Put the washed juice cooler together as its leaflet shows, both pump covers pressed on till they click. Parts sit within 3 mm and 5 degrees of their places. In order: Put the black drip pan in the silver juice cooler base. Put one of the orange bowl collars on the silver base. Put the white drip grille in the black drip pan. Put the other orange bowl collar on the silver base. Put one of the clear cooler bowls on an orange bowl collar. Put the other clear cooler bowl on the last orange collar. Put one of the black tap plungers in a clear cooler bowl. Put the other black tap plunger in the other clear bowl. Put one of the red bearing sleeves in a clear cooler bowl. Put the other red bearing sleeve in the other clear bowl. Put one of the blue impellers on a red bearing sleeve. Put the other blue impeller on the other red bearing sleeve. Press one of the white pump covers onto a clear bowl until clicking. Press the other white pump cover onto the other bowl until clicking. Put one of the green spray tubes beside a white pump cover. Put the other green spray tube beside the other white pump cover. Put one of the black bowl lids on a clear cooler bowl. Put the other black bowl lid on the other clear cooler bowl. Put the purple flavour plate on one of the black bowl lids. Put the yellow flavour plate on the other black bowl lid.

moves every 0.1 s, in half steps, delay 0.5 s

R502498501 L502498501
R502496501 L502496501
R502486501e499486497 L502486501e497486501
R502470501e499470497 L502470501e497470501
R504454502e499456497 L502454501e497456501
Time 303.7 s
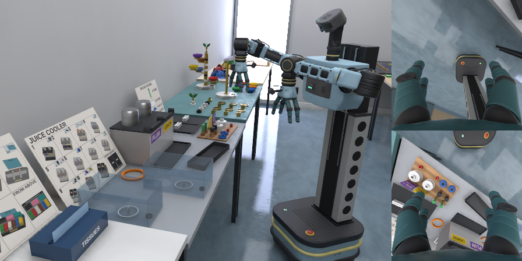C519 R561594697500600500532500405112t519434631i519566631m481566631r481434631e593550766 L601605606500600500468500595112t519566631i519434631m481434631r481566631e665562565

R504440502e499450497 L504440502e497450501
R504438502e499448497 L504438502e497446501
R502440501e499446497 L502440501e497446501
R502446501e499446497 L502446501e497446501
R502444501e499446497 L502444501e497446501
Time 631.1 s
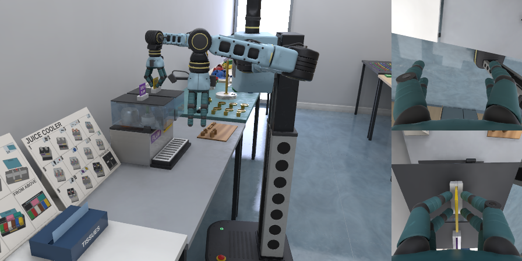C519 R455584666501600500596499472014t519485631i519515631m481515631r481485631e506538723 L504574498500600500509500600112t519566631i519434631m481434631r481566631e579535504

R598496631t500477500i500523500m500523500r500477500
R602506636t500480500i500521500m500521500
R603508634t500489500
R602508631
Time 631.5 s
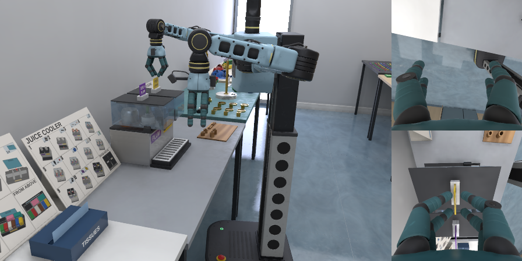C519 R458571670501600500596499472014t519485631i519515631m481515631r481485631e507533724 L504574498500600500509500600112t519566631i519434631m481434631r481566631e579535504

R602508631
R602508631
R603508634503500499500
R603508634
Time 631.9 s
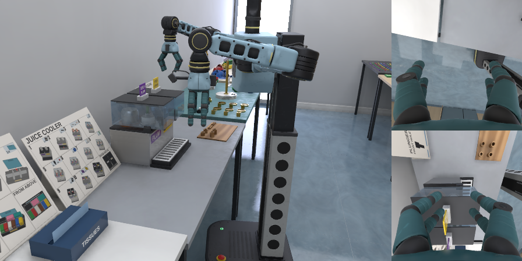C519 R474570692500600499596500472054t519464631i519534631m481535631r481466631e524534741 L504574498500600500509500600112t519566631i519434631m481434631r481566631e579535504

R603508634e652510491
R602508631e640514479
R602508631e624514470
R599508628e613498460
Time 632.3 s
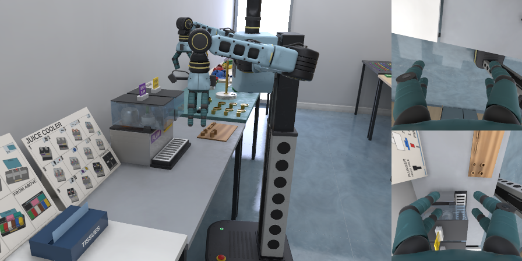C519 R491571714500600499596500472060t519462631i519538631m481538631r481462631e551537752 L504574498500600500509500600112t519566631i519434631m481434631r481566631e579535504

R595510623e602480457
R583508607e577478463
R564504580503500499500e551478471
R540502552e531482481
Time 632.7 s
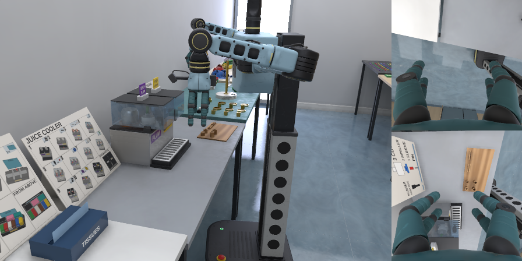C519 R508572737499600499596501472060t519462631i519538631m481538631r481462631e578538752 L505574498500600500509500600112t519566631i519434631m481434631r481566631e579536504

R520502527
hold
hold
hold
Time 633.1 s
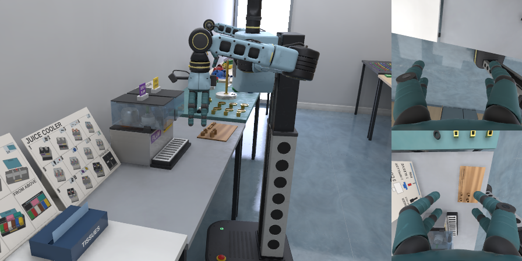C519 R524574757499600499596500472060t519462631i519538631m481538631r481462631e596536745 L505574498500600500509500600112t519566631i519434631m481434631r481566631e579535504

hold
hold
hold
R499500497
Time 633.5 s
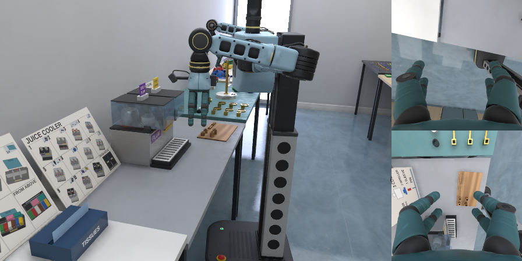C519 R527574762500600500596500472060t519462631i519538631m481538631r481462631e599534742 L505574498500600500509500600112t519566631i519434631m481434631r481566631e579535504

hold
hold
hold
hold
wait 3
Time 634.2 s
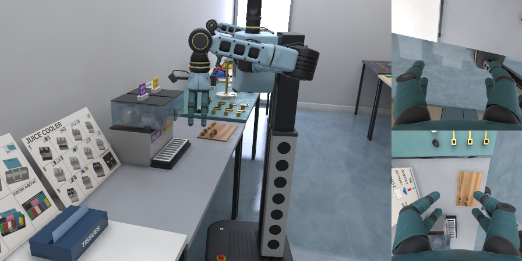C519 R527574762500600500596500472060t519462631i519538631m481538631r481462631e599534743 L505574498500600500509500600112t519566631i519434631m481434631r481566631e579535504

hold
hold
hold
hold
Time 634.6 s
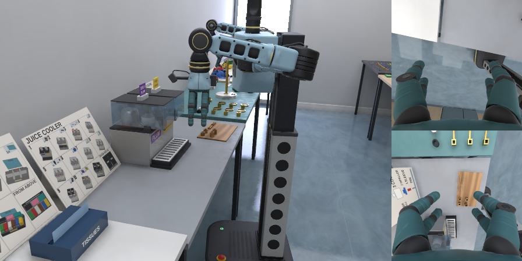C519 R527574762500600500596500472060t519462631i519538631m481538631r481462631e599534743 L505574498500600500509500600112t519566631i519434631m481434631r481566631e579535504

hold
hold
hold
hold
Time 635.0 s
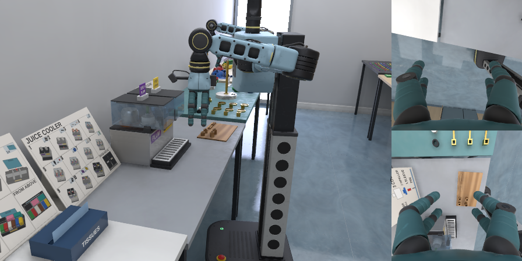C519 R527574762500600500596500472060t519462631i519538631m481538631r481462631e599534743 L505574498500600500509500600112t519566631i519434631m481434631r481566631e579535504

done
